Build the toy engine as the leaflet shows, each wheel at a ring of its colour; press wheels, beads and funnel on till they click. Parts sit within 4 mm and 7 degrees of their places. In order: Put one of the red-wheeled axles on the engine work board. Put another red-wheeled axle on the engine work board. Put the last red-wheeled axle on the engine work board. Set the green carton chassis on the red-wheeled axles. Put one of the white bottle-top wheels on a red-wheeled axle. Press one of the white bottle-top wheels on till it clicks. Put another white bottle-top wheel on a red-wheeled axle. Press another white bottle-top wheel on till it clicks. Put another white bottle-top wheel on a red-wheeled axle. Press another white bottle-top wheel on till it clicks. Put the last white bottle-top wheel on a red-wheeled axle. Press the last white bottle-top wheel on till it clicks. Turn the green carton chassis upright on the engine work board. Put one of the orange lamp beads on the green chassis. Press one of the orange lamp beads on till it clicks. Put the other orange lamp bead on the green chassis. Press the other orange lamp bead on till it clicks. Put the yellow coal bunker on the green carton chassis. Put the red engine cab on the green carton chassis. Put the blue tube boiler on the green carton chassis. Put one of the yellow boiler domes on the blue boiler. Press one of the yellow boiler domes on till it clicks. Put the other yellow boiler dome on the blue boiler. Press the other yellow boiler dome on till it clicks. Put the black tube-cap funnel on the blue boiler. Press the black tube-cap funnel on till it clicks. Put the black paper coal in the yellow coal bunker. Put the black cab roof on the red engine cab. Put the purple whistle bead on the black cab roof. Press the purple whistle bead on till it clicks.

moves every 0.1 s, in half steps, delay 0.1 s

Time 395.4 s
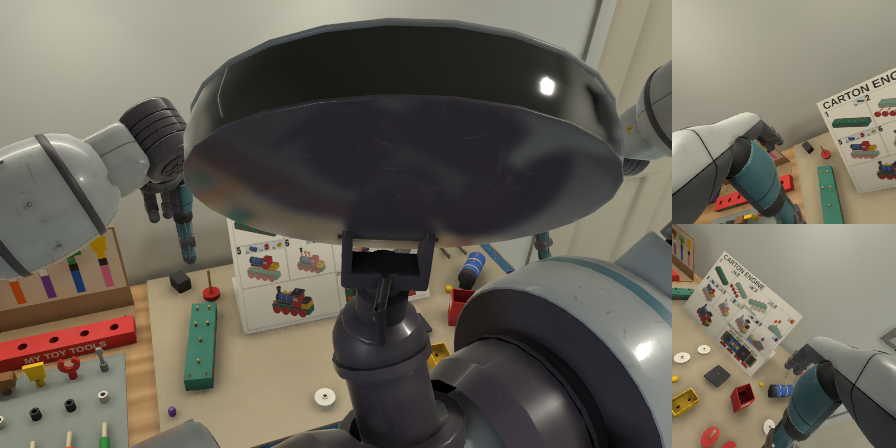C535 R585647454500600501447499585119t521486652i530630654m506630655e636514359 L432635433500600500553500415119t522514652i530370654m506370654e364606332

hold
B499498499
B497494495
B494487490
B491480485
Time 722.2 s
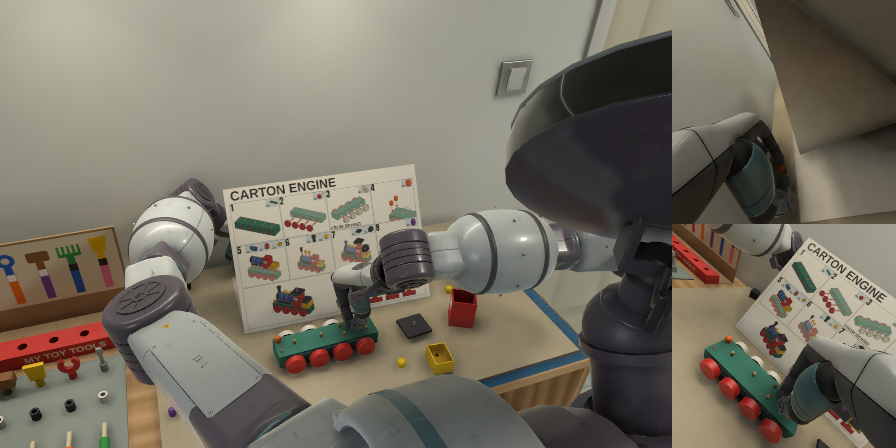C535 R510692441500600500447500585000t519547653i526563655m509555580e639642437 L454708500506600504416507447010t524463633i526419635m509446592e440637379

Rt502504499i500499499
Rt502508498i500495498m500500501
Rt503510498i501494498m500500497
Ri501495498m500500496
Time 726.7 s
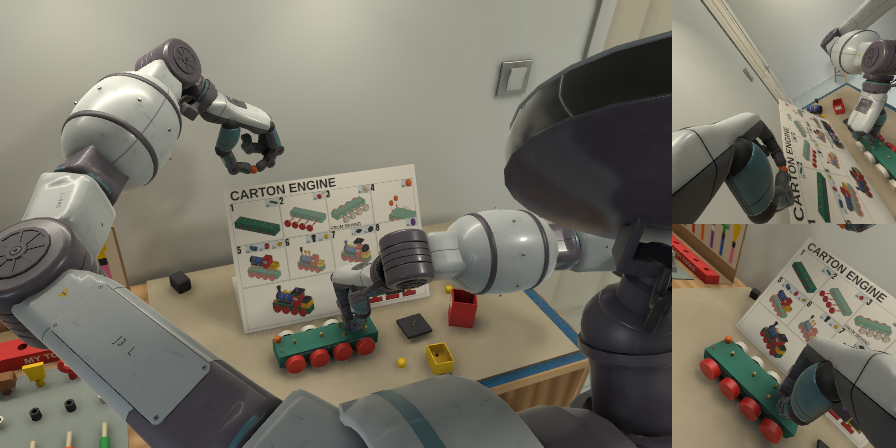C535 R510692441500600500447500585000t518547653i526560654m509555581e639642437 L462632475505600504411506455000t524458633i528430635m509444579e413605356

Rt503503499i500503501m500501498 L533504387e451510413
Rt503502499i500504501m500500503 L533504387498504497500e457508416
Rt502502499m500500505 L532502390e463506418
Ri500502500 L532502390498504497500e467504418
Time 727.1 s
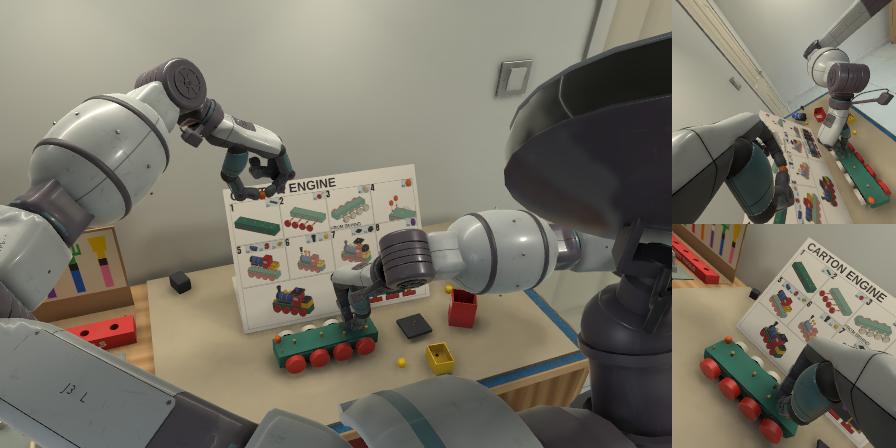C535 R510692441500600500447500585000t519547652i526562654m509555580e639642437 L468632454505600504410506457000t524458633i528430635m509444579e405606341

Rm500500503 L530510395496504498500e472506422
L527522406497504499500e478510432
L522542425497504499500e484516443
L516564447498504497500e488522451
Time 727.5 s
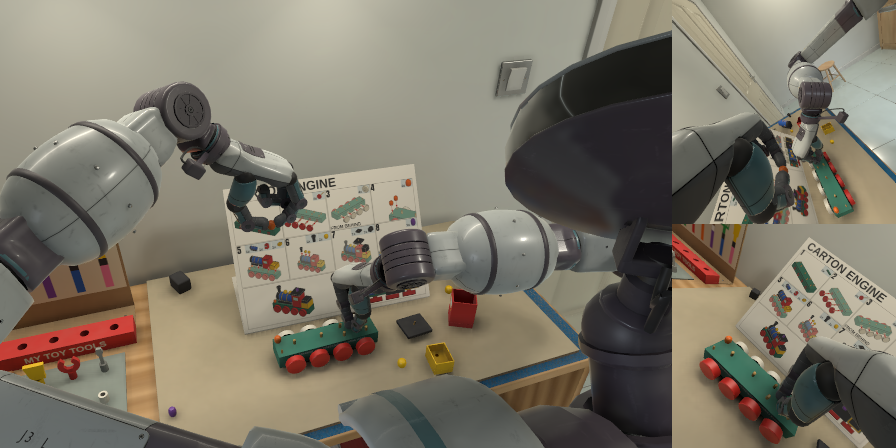C535 R510692441500600500447500585000t519547652i527561654m509555585e639642437 L475634430505600504409506459000t524458633i528430635m509444579e398608322

Rt502502499i500503500 L508584470498504497500e494528469
L504604486e497538479
Rt502502499 L501612497499504498500e500542488
Ri500504501 L498614501500504500500e501538490
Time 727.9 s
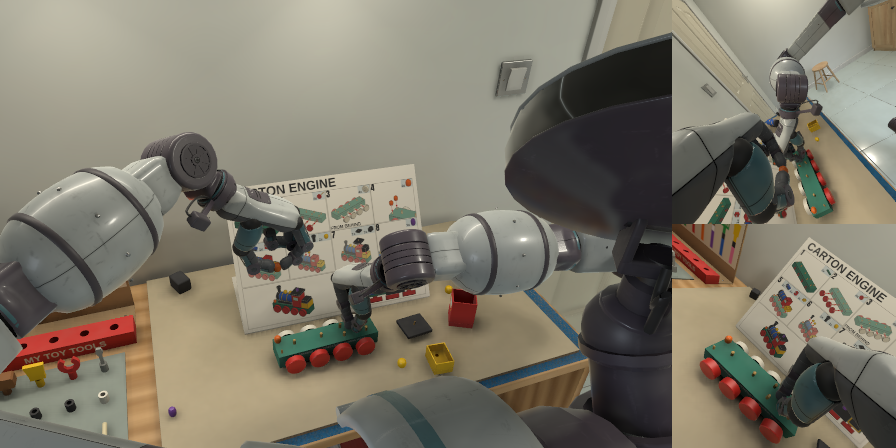C535 R510692441500600500447500585000t519547652i527561654m509555586e639642437 L476650424506600503408507461000t524458633i528430635m509444579e397613317

L500618500e503536498
L500614500500502500500e504536500
R500502500t502504499i500502500 L500606500500504500500e504538500
Rt502508499i500498499m500500499 L498594501e505534502
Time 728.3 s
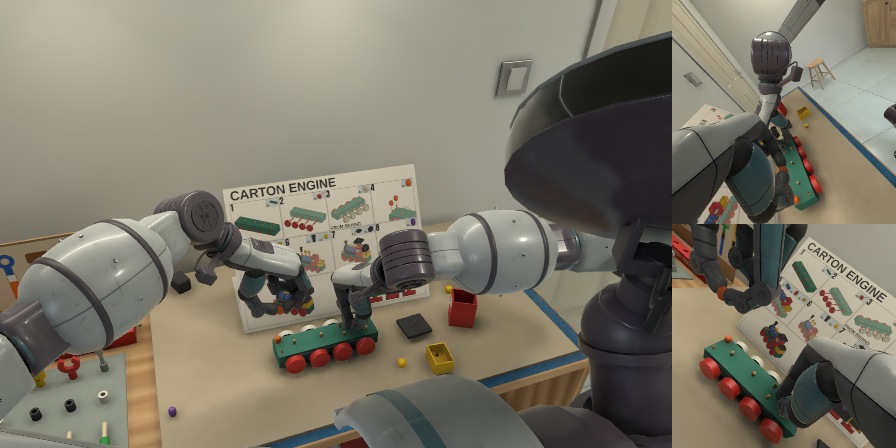C535 R510692441500600500447500585000t519546652i527561654m509555586e639642437 L476677424506600502407507463000t524458633i528430635m509444579e398623316

Rt503510498i501496498m500500497 L499576503e505528502
Ri500496498m500500496 L501556502e503522498
Rm500500496 L500536500e502512499
Rt503510498m500500497 L500518500
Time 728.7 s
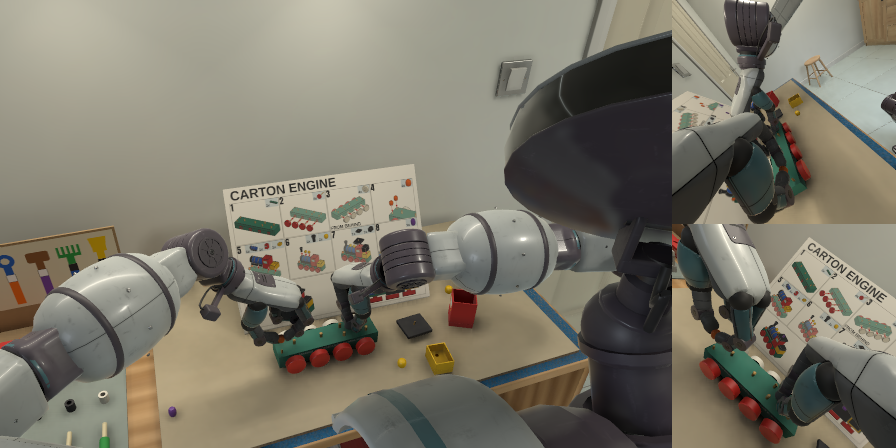C535 R510692441500600500447500585000t519547652i527560654m509555582e639642437 L476692424506600502407507464000t524458633i528430635m509444579e399628317

Rm500501497 L498504501
Ri500496499
Rt503508498i499498499 L500500500
Rt503503500i499503501m500500501
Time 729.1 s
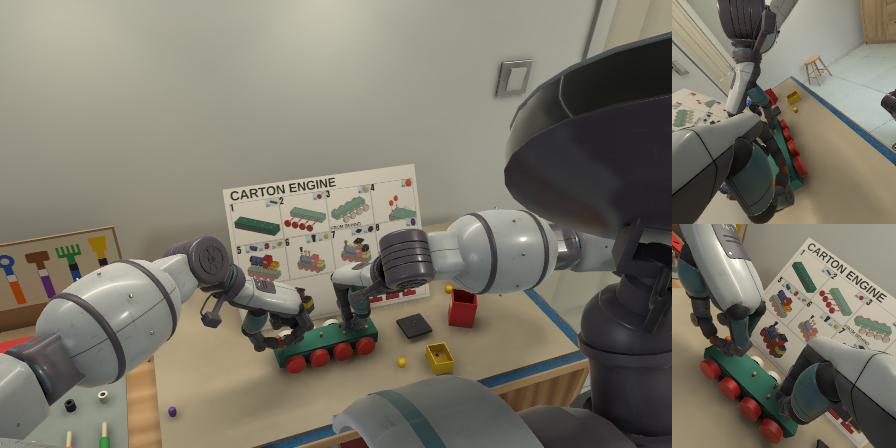C535 R510692441500600500447500585000t518548653i527560654m509556579e639642437 L476693424506600502407507464000t524458633i528430635m509444579e399628317

Rt503502500m500499505
Rt503501500i500503501m500499507
Rm500499507
Rt503504499i501498499
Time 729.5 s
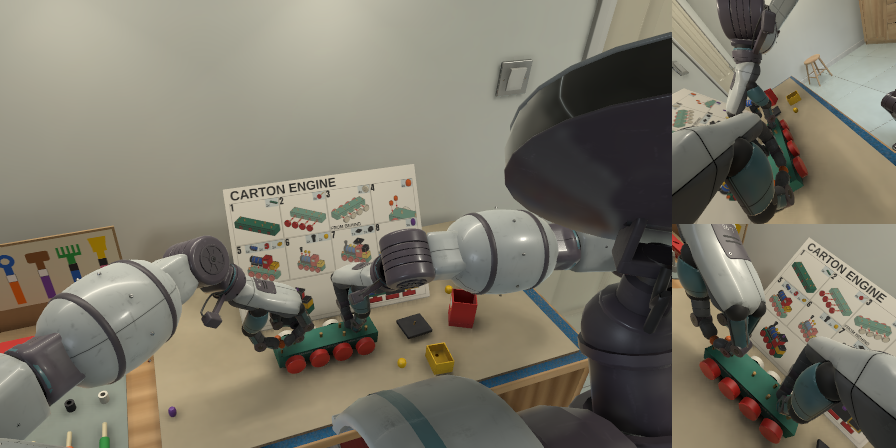C535 R510692441500600500447500585000t519548653i526563655m509555585e639642437 L476693424506600502407507464000t524458633i528430635m509444579e399628317

Rt503508498i501494498m499500500 L498502501
Rt503506499i500497499m500500497 L499508503501502497500
L499510503
Rt503505499m500500499 L499512503499500498500
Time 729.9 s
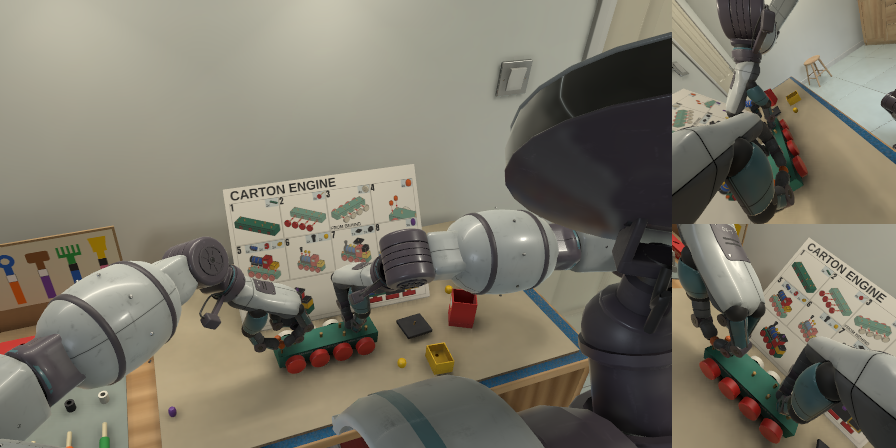C535 R510692441500600500447500585000t519548653i526562654m509554584e639642437 L476694424507600502407508465000t524458633i528430635m509444579e399629317

Ri499499500m500500502
Rt503504499m500500503
Rt503505499m500500503 L498502501
Rt504510497i502492497m500500499
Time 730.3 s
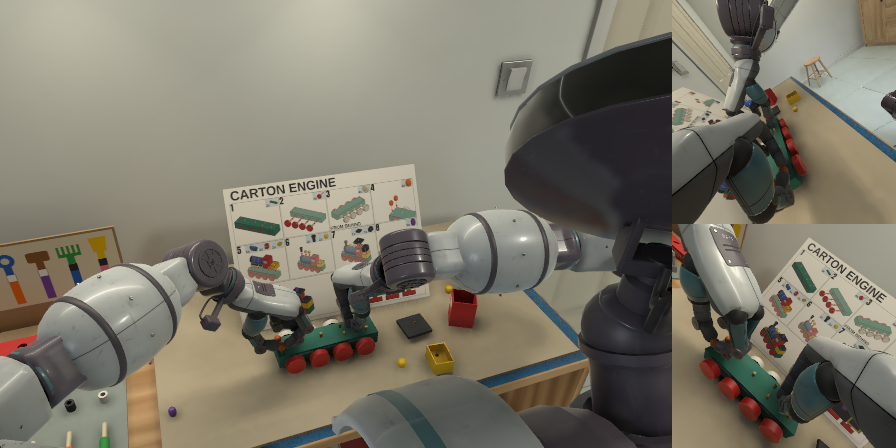C535 R510692441500600500447500585000t519548653i525563655m509554587e639642437 L476695424508600502407508465000t524458633i528430635m509444579e399629317

Rm500500496
L500500500
Rm500500496
Rm500500496
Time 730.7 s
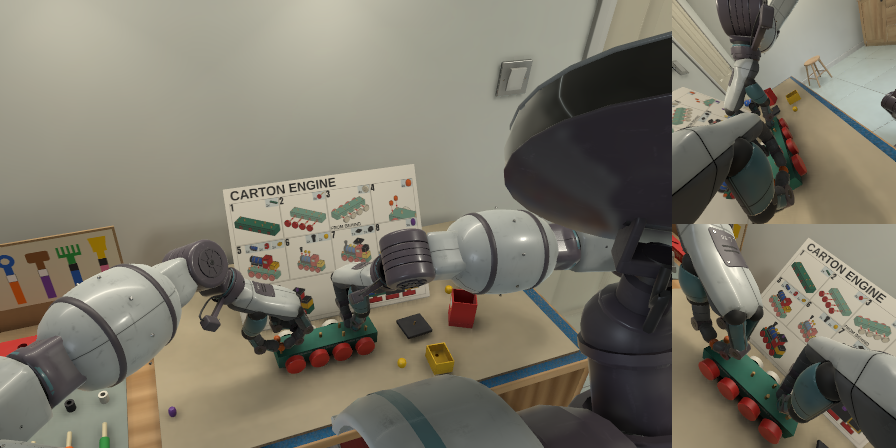C535 R510692442500600500447500585000t519549653i526563655m509554583e639642437 L476695424508600502407508465000t524458633i528430635m509444579e399629317

Ri500492497
Rm500501497 L500502500
L500504500
L500508500
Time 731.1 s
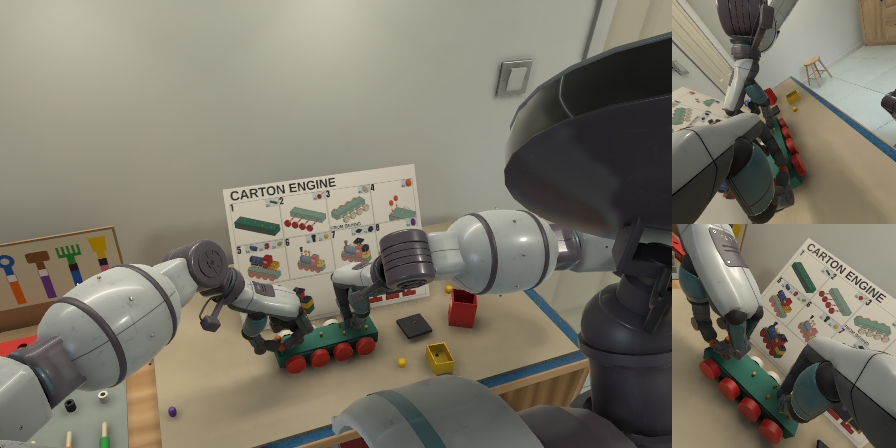C535 R510692441500600500447499585000t519549653i525563654m509555579e639642437 L476696424508600502407508465000t524458633i528430635m509444579e399629317

L500510500
L500510500
L500508500
hold
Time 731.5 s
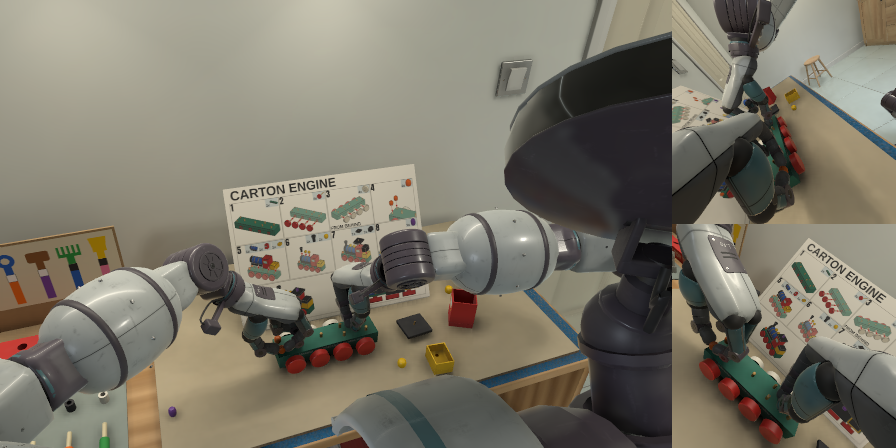C535 R510692441500600500447499585000t519549653i525563654m509556579e639642437 L476698424508600502407508465000t524458633i528430635m509444579e400630317

hold
hold
Lt501498499i500503498
L498500501t500499500i500501500
Lt500501500i500499500
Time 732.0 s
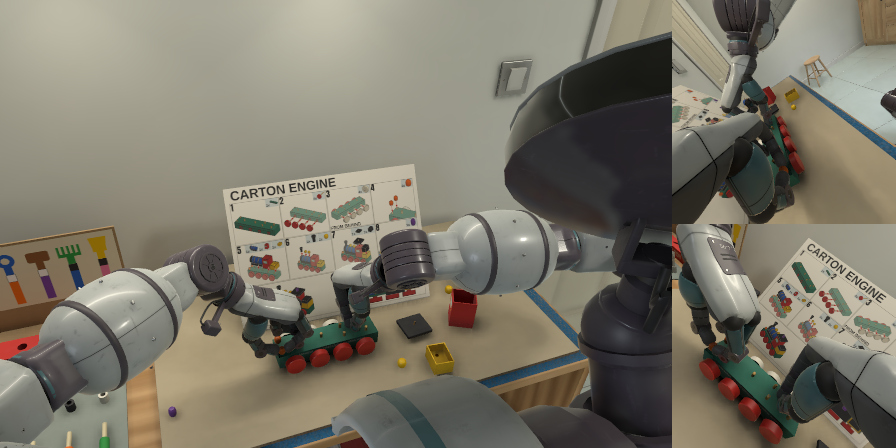C535 R510692441500600500447499585000t519549653i525563654m509556579e639642437 L476698424508600502407508465001t524458633i527430635m509444579e400630317

hold
L500500500t500501500i500499500
Lt500501500i500499500
Lt500505500i499495500
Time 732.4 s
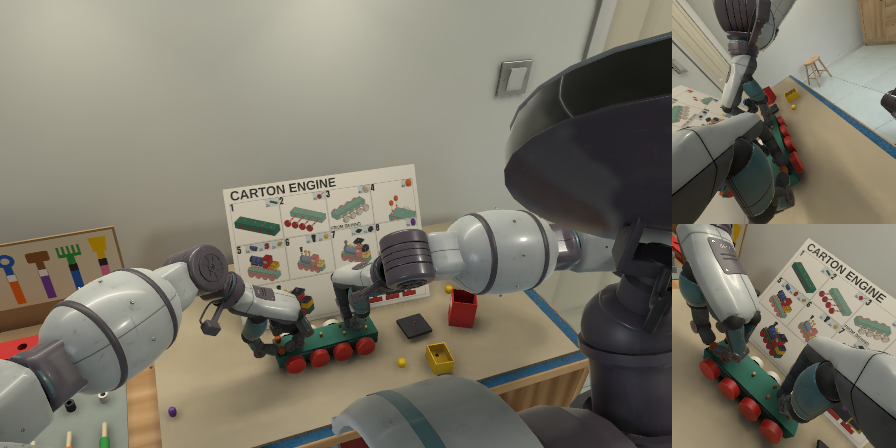C535 R510692441500600500447499585000t519549653i525563654m509556579e639642437 L476698424508600502407508465003t524460633i527428636m509444579e400630317

Lt500506500i499491499m500501506
Lt500504500i499493499m500500507
Lt500501500i499497500m500500507
L500498500t500498500m499500507
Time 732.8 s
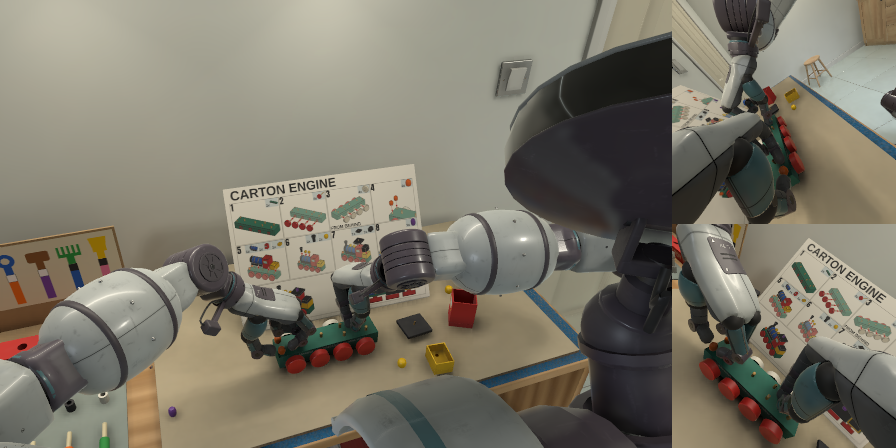C535 R510692441500600500447499585000t519549653i525563654m509556579e639642437 L476698424508600502407508465011t524465633i526421635m509445583e400630317

L500494500m499501506
L500488500m500501505
L497478499
L497478499m500500502
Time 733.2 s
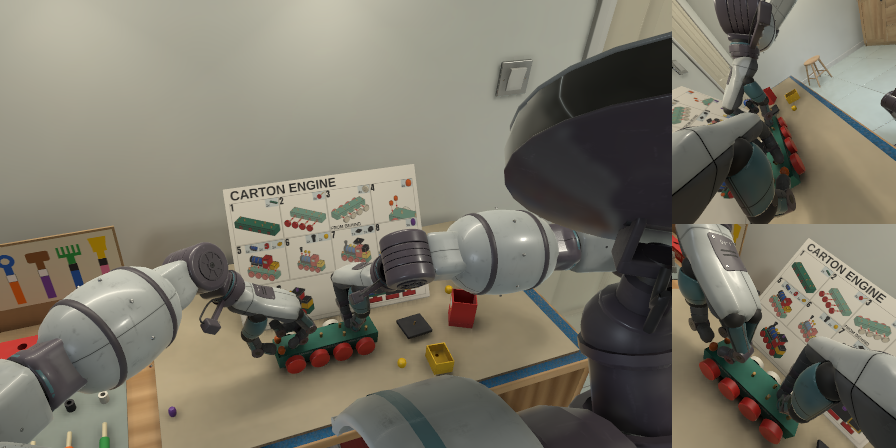C535 R510692441500600500447500585000t519549653i525563654m509556579e639642437 L476696424508600502407508465009t524463633i526421636m508445591e399629317

L499488498
hold
hold
L501500502
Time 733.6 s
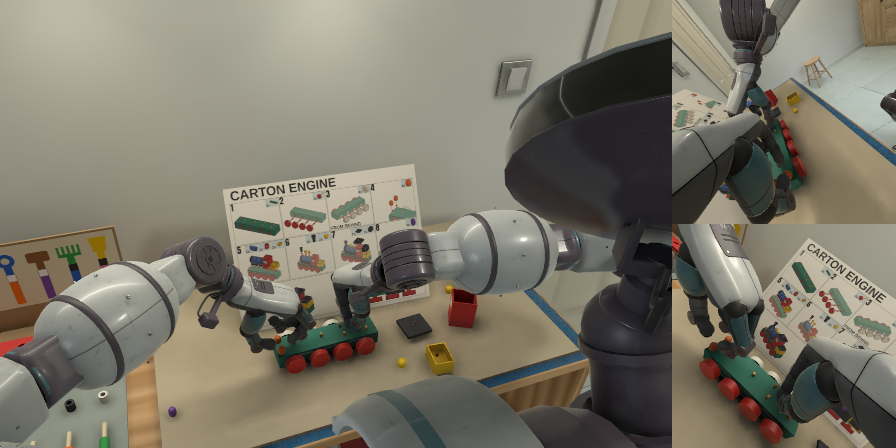C535 R510692441500600500447500585000t519549653i525563654m509556579e639642437 L476693424508600502407508465009t524463633i526421635m508446593e399628316

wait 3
L499500503
hold
hold
L500500500
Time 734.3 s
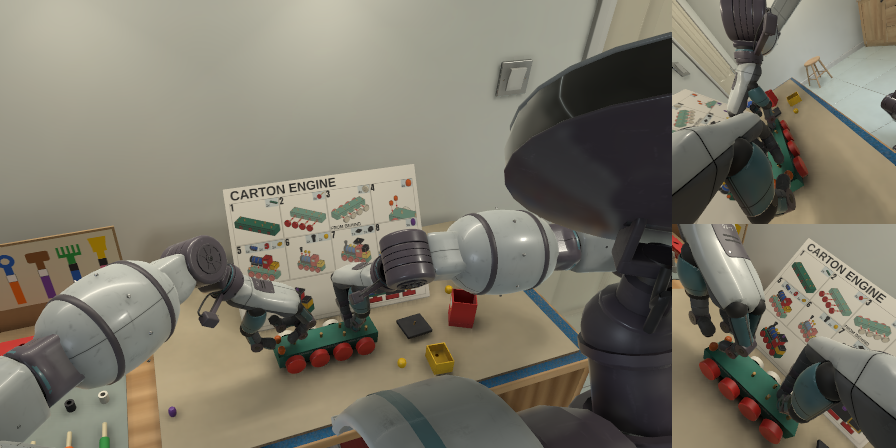C535 R510692441500600500447500585000t519549653i525563654m509556579e639642437 L476693424508600502407508465009t524463633i526421635m508446593e399629317

Lt500499500i500502500
Lt500496500i500505500
hold
Lt500496500i500505500
Lt500497500i501505500
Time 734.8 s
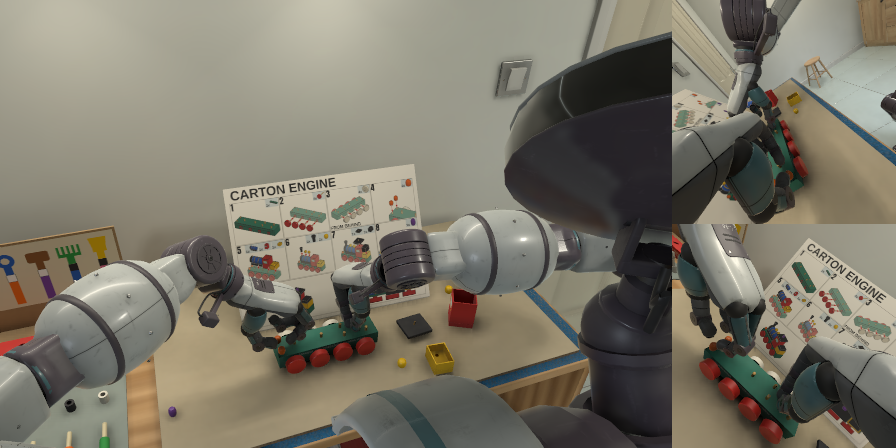C535 R510692441500600500447500585000t519549653i525563654m509556579e639642437 L476693424508600502407508465003t524459633i526425636m508446593e399628317

Li501505500
Lt500497500i501505500
Lt500497500i500505500
Lt500496500i500505500
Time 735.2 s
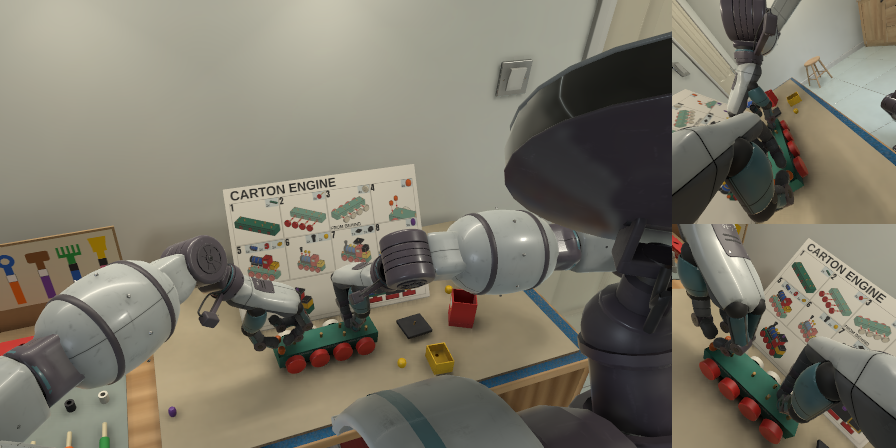C535 R510692441500600500447500585000t519549653i525563654m509556579e639642437 L476693424508600502407508465000t524456633i528431636m508446593e399628317

Lt500496500
L500502500t500496500
L500508500t500496500
L500516500t500500499i500502499
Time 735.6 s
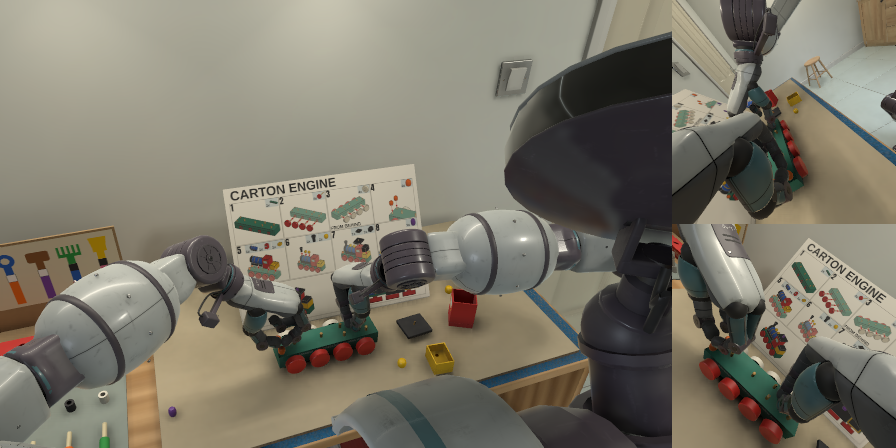C535 R510692441500600500447500585000t519549653i525563654m509556579e639642437 L476694424508600502407508465000t524452634i528434636m508446593e399629317

L500518500t501498498i501503498m500500497
L501518502m500501496
L500520500t501494497i501506497e501502502
L498526501t502489495i502511494m500500496e501502502
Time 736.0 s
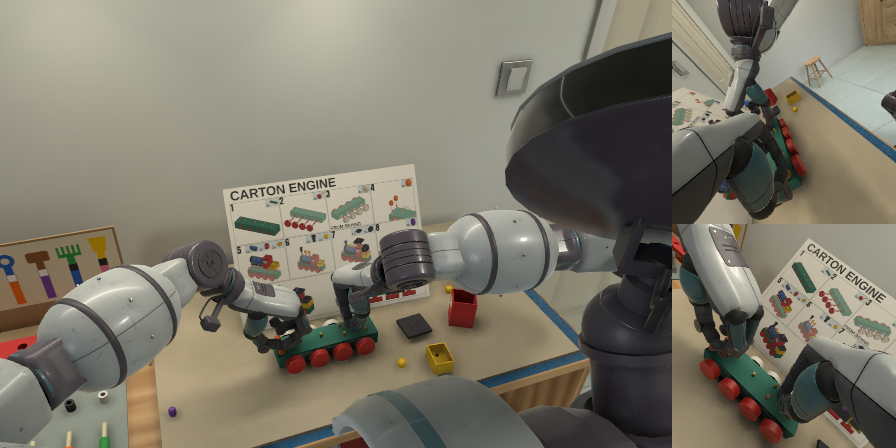C535 R510692441499600500447499585000t519549653i525563654m509556579e639642437 L476695424508600502407508465000t524452632i528435634m508446590e399630317

L497528499t502486494i502513493m500500496
L499530498m500500496
L499530498m500500496
L499528498m500500496
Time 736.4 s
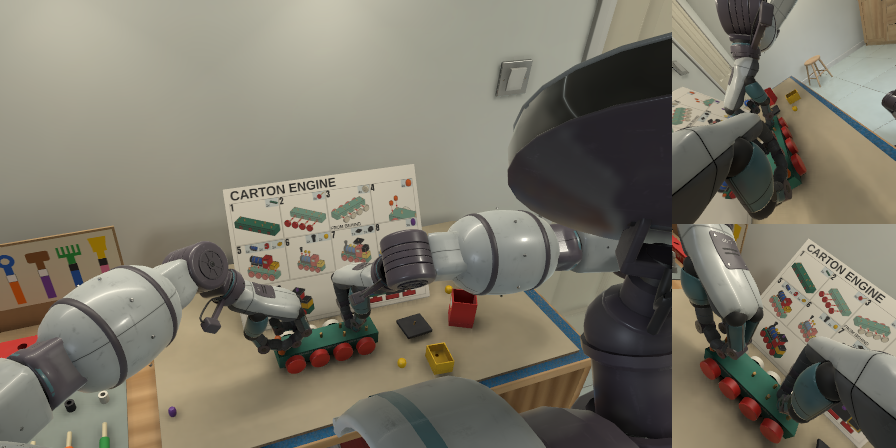C535 R510692441499600500447499585000t519549653i525563654m509556579e639642437 L476696424508600503407508465000t524451631i530437632m508446585e399629317

L500518500m500500496
L499506498m500500497
L499496498m500499497
L497486499i501512494
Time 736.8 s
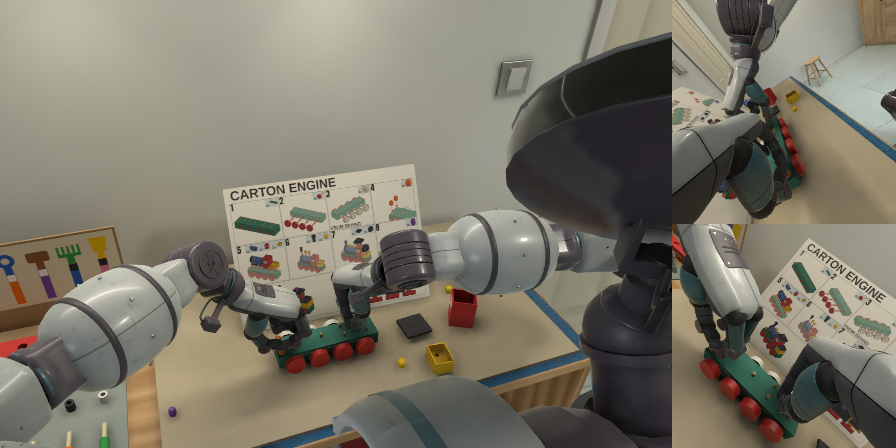C535 R510692441499600500447500585000t519549653i525563654m509556579e639642437 L476696424507600502407508465000t524450632i530437633m508446581e399629317

L498486501m500498498
Lt502488494i501510494m500499498
Lt502493496i501506497m500499497
Lt501497498i500501499m500499497
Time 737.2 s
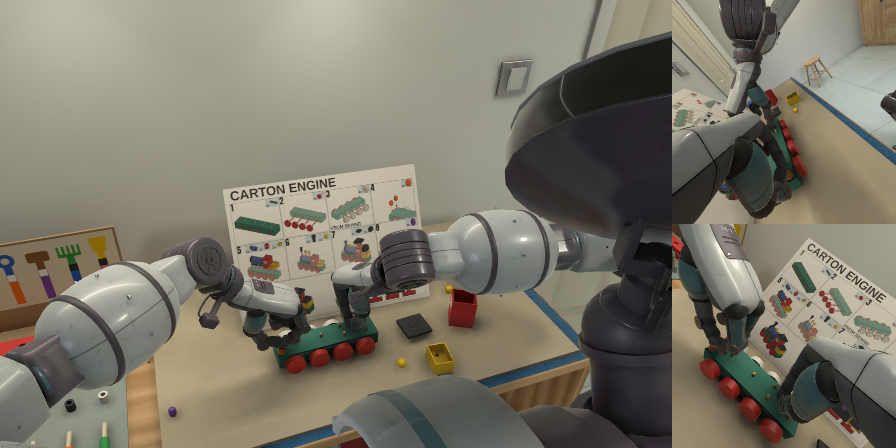C535 R510692441500600500447500585000t519549653i525563654m509556579e639642437 L476694424508600502407508465000t523450632i529437634m508444578e399629317

Lt501502500i500498501
Lt500502500i499497501m500501503
Lm500502506
Lm500502507
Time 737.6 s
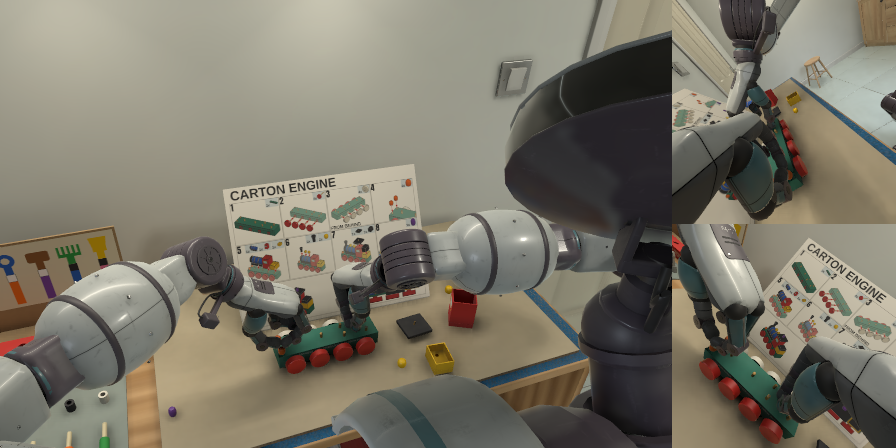C535 R510692441500600500447500585000t519549653i525563654m509556579e639642437 L476694424508600502407508465000t524453633i528434635m508445579e399629317

Lt501495497i501505497m500501506
Lt502489494i502511494m500500502
Lt502486493i502513492m500499499
Lt501491496i500508495m500500496
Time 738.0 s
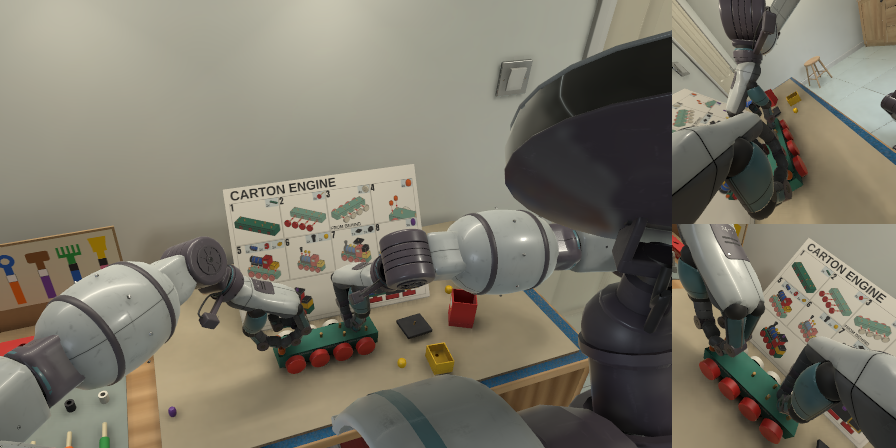C535 R510692441500600500447500585000t519549653i525563654m509556579e639642437 L476694424508600502407508465000t524450631i531437634m508445584e399628317

Lt501494497i499505497m500500498
Lt501502499i500497499m500501503
Lt501512502i499486502m500501509
Lt500516503i497482502m500502510
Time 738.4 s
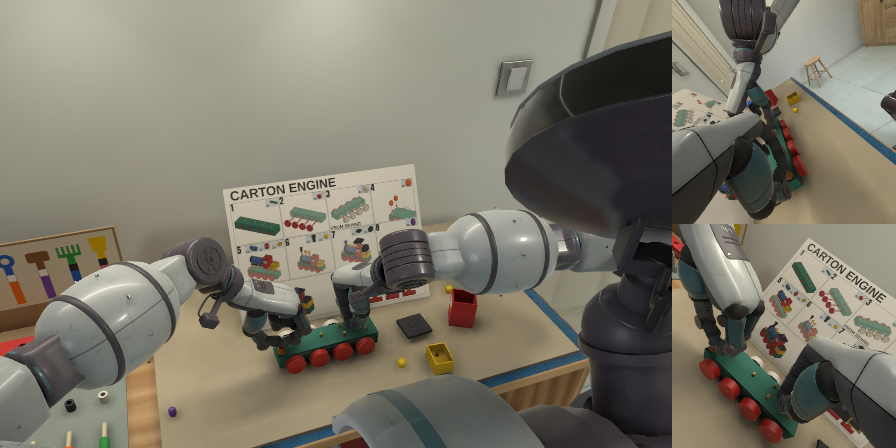C535 R510692441500600500447500585000t519549653i525563654m509556579e639642437 L476694424508600502407508465000t523451631i530435633m508446583e399629317

Lt500512502m500499508
Li498494501m500499504
Li499499500
Lt500499500i499501500
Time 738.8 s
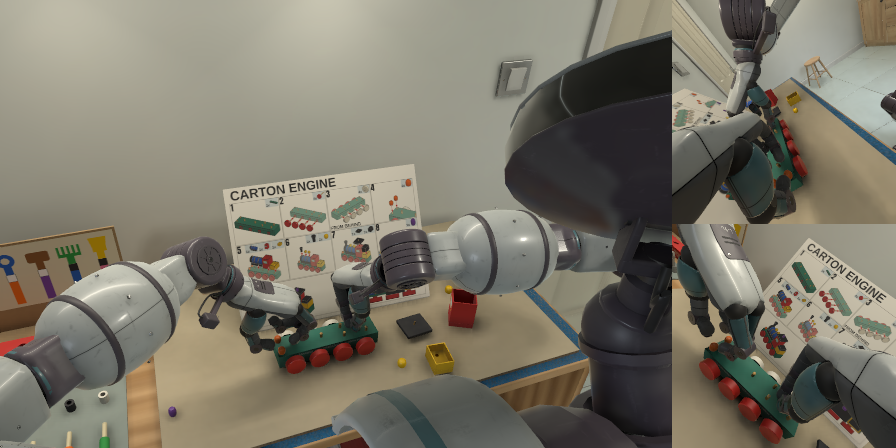C535 R510692441500600500447500585000t519549653i525563654m509556579e639642437 L476694424508600502407508465012t524465633i527419636m508446593e399629317

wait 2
Li500501500
Lt501499500
L500506500i500501500
L500514500
L501520502
L501520502
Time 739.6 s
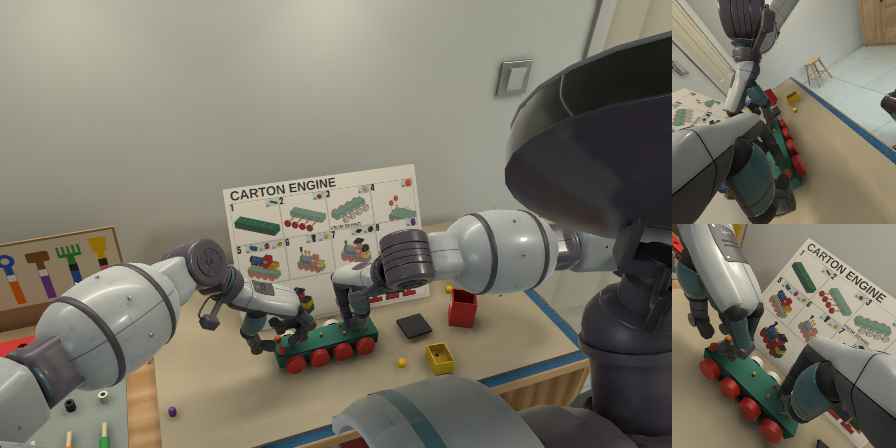C535 R510692441500600500447500585000t519549653i525563654m509556579e639642437 L476695424508600502407508465009t524463633i526421636m508446593e399629317

L500516500
hold
L500502500
hold
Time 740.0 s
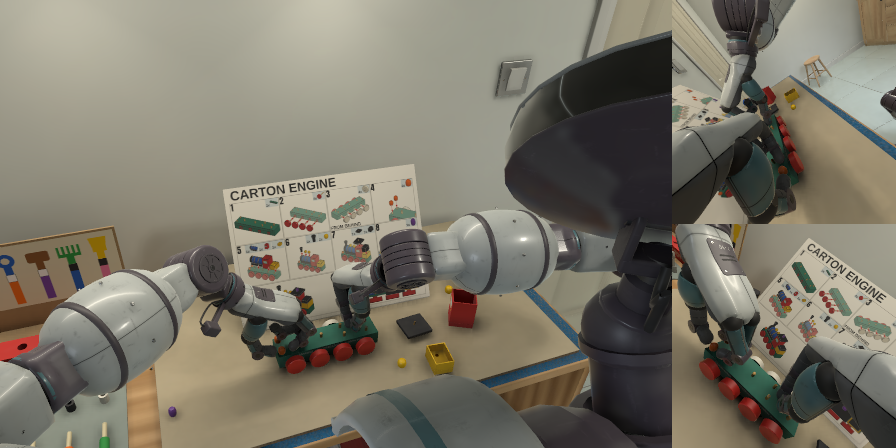C535 R510692441500600500447500585000t519549653i525563654m509556579e639642437 L476698424508600502407508465009t524463633i526421636m508446593e400630317

hold
Lt500498501i500503500
Lt500496500i500505500
Li500505500
Lt500496500i501505500
Li501505500
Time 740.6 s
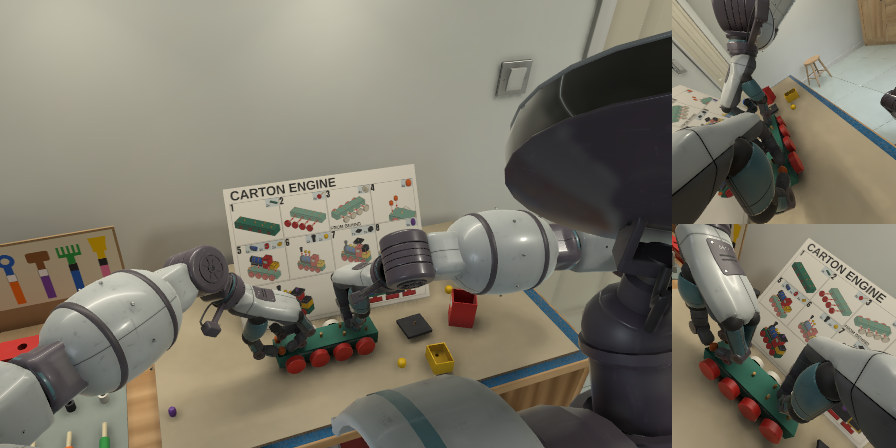C535 R510692441500600500447500585000t519549653i525563654m509556579e639642437 L476698424508600502407508465004t524460633i527425636m508446593e400630317

Lt500497500i501505500
Lt500502500i500505500
Lt500499499i500502499
Lt500497498i500503497m500500497
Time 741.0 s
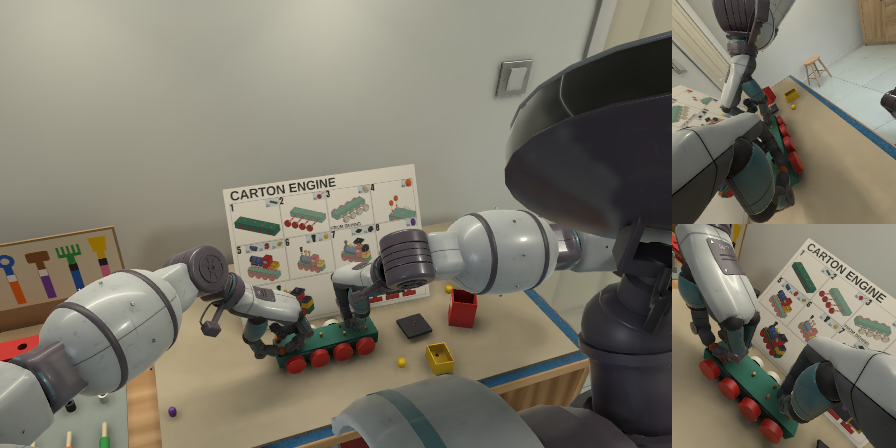C535 R510692441500600500447500585000t519549653i525563654m509556579e639642437 L476698424508600502407508465001t524459634i527429636m508446593e400630317

Lt501494497i501504496m500501496
Li501504497
Lt501494498i501505498m500500496
Lm500500496
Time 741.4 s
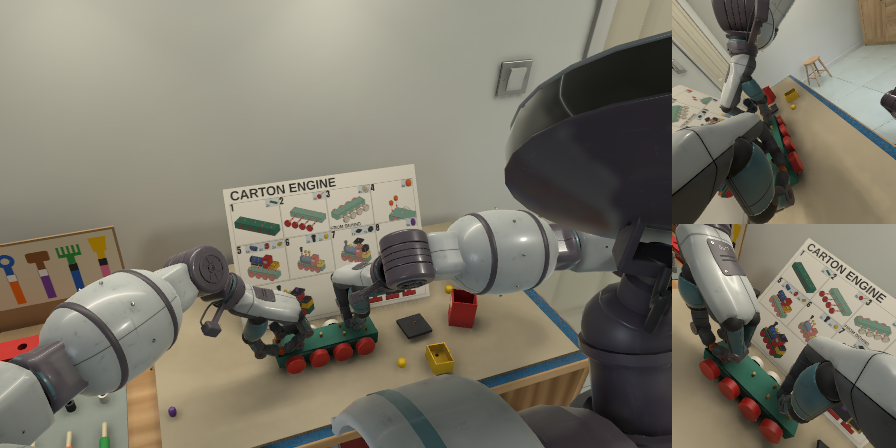C535 R510692441500600500447500585000t519549653i525563654m509556579e639642437 L476698424508600502407508465000t524458632i527430635m509446589e400630317

Lm500500496
L500498500m500500496
L500494500
L500494500m500500496
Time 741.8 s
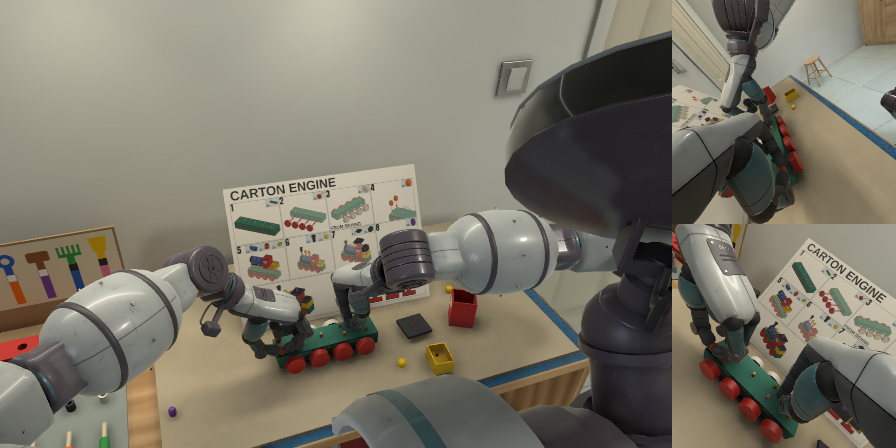C535 R510692441500600500447500585000t519549653i525563654m509556579e639642437 L476698424508600502407508465000t524457633i527430635m509446584e400630317

hold
L498498501m500499497
hold
hold
